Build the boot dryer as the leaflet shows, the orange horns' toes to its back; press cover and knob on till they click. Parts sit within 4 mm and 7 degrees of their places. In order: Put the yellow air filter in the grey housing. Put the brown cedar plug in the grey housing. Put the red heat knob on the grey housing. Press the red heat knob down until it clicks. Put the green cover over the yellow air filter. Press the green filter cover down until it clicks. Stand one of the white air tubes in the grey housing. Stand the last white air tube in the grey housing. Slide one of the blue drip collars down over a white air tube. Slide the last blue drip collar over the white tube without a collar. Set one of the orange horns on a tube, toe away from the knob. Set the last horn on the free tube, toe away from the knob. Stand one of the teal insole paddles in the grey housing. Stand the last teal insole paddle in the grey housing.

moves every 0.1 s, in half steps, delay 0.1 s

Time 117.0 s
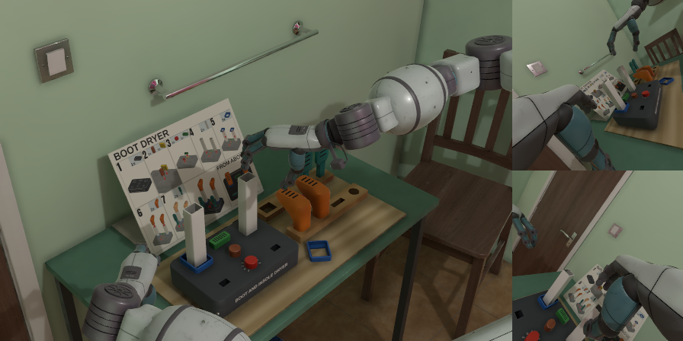C535 R514719556463592516413460530079t522508653i530608655m506608654e646672609 L451743484500591542501542409119t522514652i530370654m506370654e547708390

R577550529482530505500e560532511
R577550529482532505500e558530508
R575554528482532505500e557530506
R570552529484530505500e555526505
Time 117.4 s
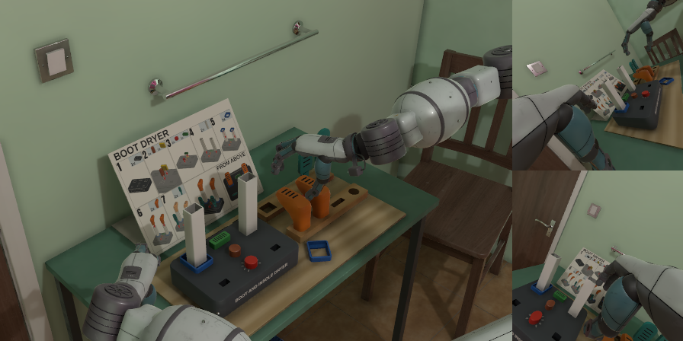C535 R531729562463592512425463555079t522508653i530608655m506608654e660679612 L451743484500591542501542409119t522514652i530370654m506370654e547708390

R567558526482530505500e550528501
R562562524482532505500e542530499
R552564521481532506500e533530494
R545570517481532506500e526534490
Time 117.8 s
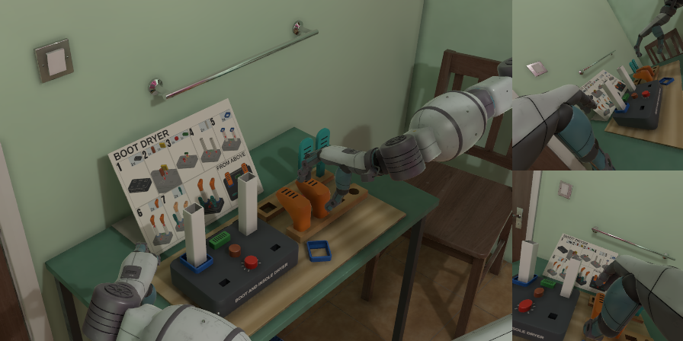C535 R545741568460591508443469576079t522508653i530608655m506608654e671685612 L450743484499591542501542409119t522514652i530370654m506370654e547708390

R537574514482532505500e517538487
R530578512482530505500e509542484
R521584507482530505500e502546480
R515586505482532505500e495550475
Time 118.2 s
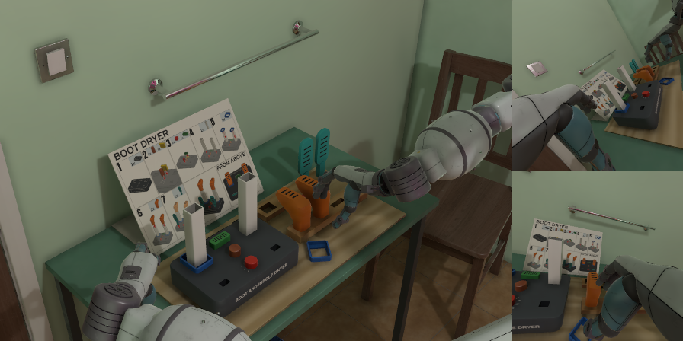C535 R553758570458591504464479591079t522508653i530608655m506608654e676693610 L451743484500591542501542409119t522514652i530370654m506370654e547708390

R507582504484530505500e492546472
R504580501486526506500e490546474
R502562501490520505500e492536479
R503546499493512502500
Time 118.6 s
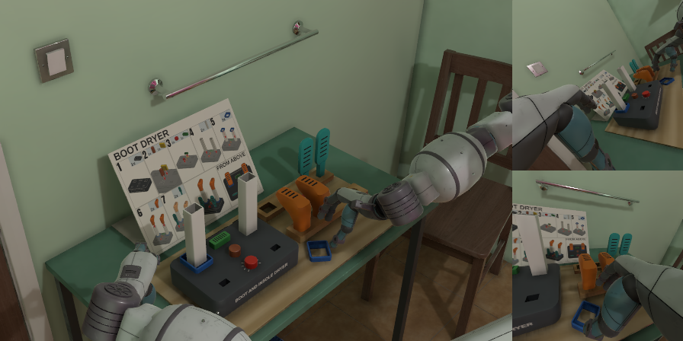C535 R554775571454589502485489598079t522508653i530608655m506608654e675703604 L450743484499591542501542409119t522514652i530370654m506370654e547708390

R498522499496506501500
hold
hold
hold
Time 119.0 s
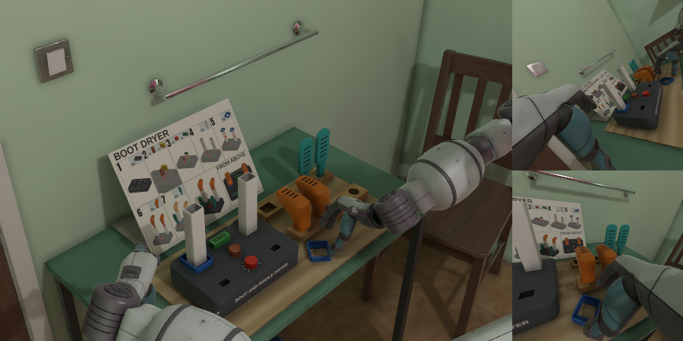C535 R554780571454589502489492599079t522508653i530608655m506608654e675707602 L450743484500591542501542409119t522514652i530370654m506370654e547708390

hold
hold
R488504498
R478510497
R478524497
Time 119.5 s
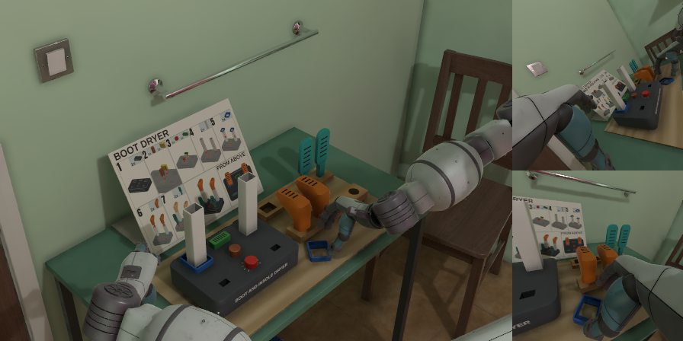C535 R552780570454589502489492599079t522508653i530608655m506608654e674707602 L451743484500591542501542409119t522514652i530370654m506370654e547708390

R486536498
R494538498e492512491
R498530499
R499514502
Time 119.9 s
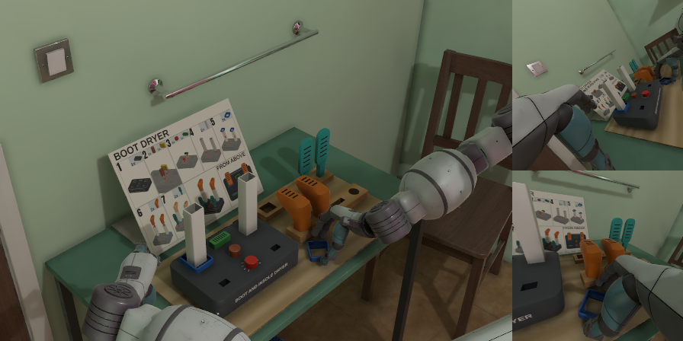C535 R550787570454589502489492599079t522508653i530608655m506608654e671711599 L450743484500591542501542409119t522514652i530370654m506370654e547708390

hold
R500504500t499500500
Rt498500500
Rt498502500i500499500m500498500
Rt498506500i500496500m500495500
Ri500492500m500492500
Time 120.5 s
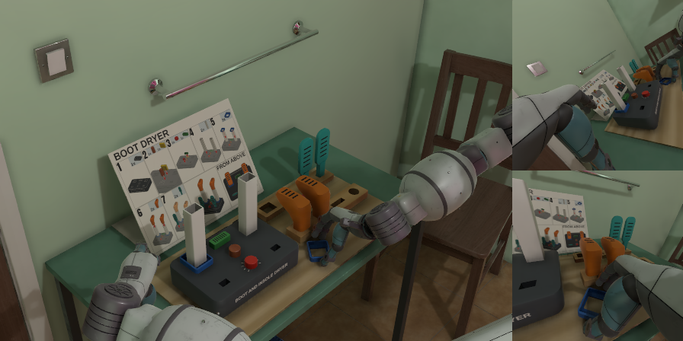C535 R550788570454589501489493599078t523509653i530608655m506607654e671711599 L451743484500591542501542409119t522514652i530370654m506370654e547708390

Ri500490500m500495500
Ri500496500m500495500
Rt499505500i500496500m500495500
R499502502502500501500i500498500
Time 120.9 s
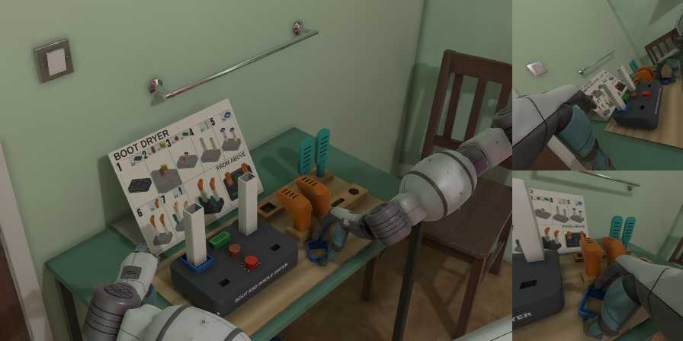C535 R550788570454589501489493599069t523510653i530598655m506602654e671711599 L451743484500591542501542409119t522514652i530370654m506370654e547708390

Rt499506500
Rt499506500
hold
Rt499504500i500497500m500499500
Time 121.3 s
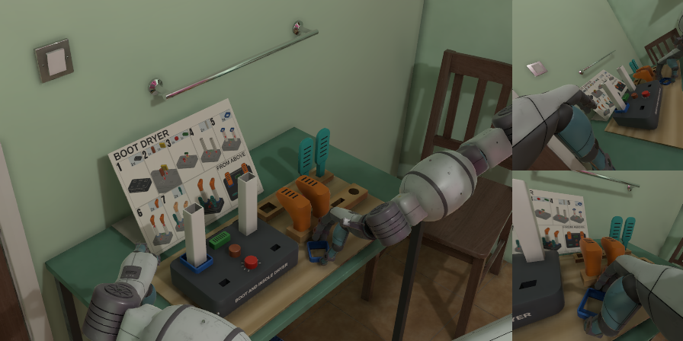C535 R550788570454589502489492599064t523513653i530597655m506599654e671711599 L451743484500591542501542409119t522514652i530370654m506370654e547708390

Rt499509499i500494499m500497499
Rt499514499i500491499m500495499
Rt499514499
R500500500t500515499i500493499m500492499
R500490500
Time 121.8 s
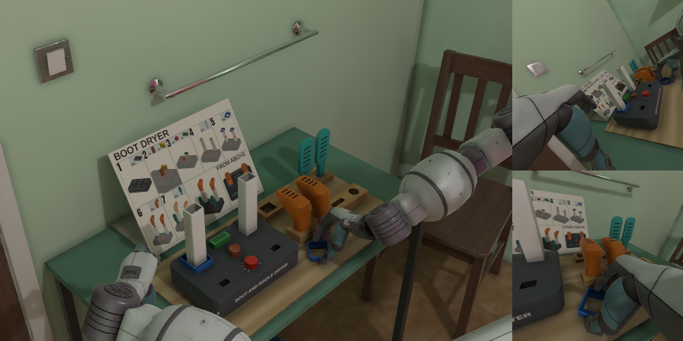C535 R550788570454589502489492599059t522516653i530591654m505599654e671711599 L450743484500591542501542409119t522514652i530370654m506370654e547708390

R499474502500498500500t500512499i500496499
R497448501500492500500t500510499i500497499m501494499
R497428501500486500500t500507499i500499500m501495499e510458528
R496412499500482500500t500505500i500500501e512448533
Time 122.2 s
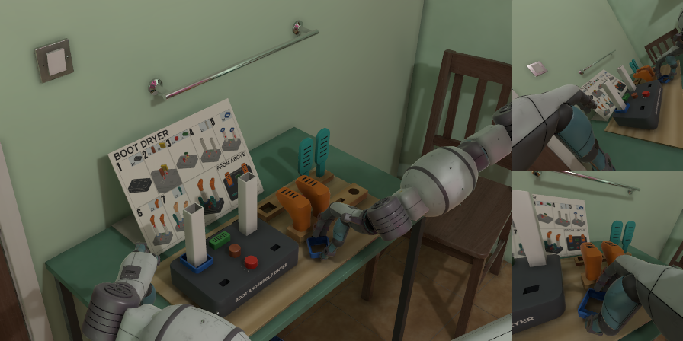C535 R549782570454589501486492599058t522516653i530591654m505599655e672709600 L450743484500591542501542409119t522514652i530370654m506370654e547708390

R491404495500480500500e513446532
R483400493500478500500t499504500i500501500m500495499e508448528
R476400490500478500500t499503500m500496500e500450525
R465406484498476499500e489456520
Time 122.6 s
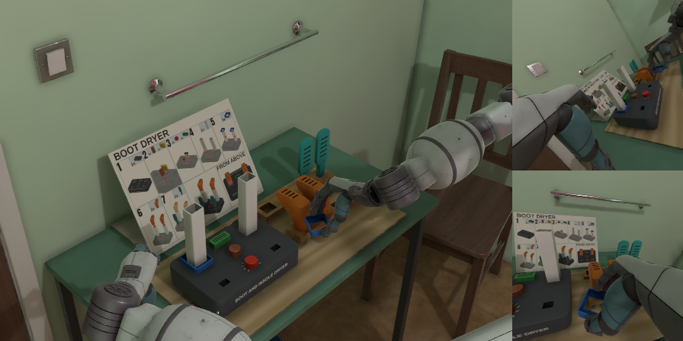C535 R547762569454589495472491596059t523515653i530591655m506599655e674697607 L450742484499591542501542409119t522514652i530370654m506370654e547708390

R452410485498476499500e479460514
R440416491500478500500t500505500i500498500m500494499e470464509
R432422501500478500500t500506500e464466507
R425428511500480500500t500507500i500498500e463466505
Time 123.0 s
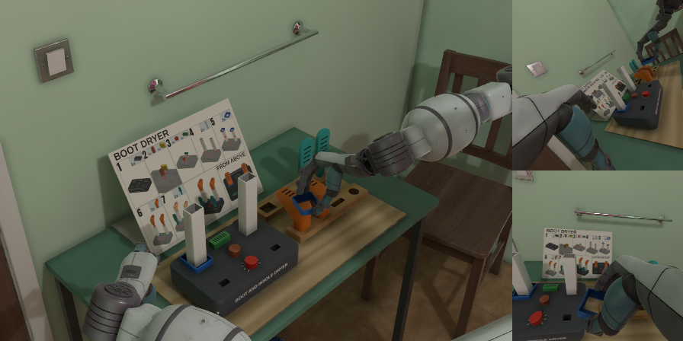C535 R537742566456589487456492589060t522515653i530591654m506599655e670689610 L450743484499591542501542409119t522514652i530370654m506370654e547708390

R422434519500482500500t499506500e459468504
R421432525499482502500t499505500m501496499
R422442527500482500500t499504499i500501500
R419442530500484500500
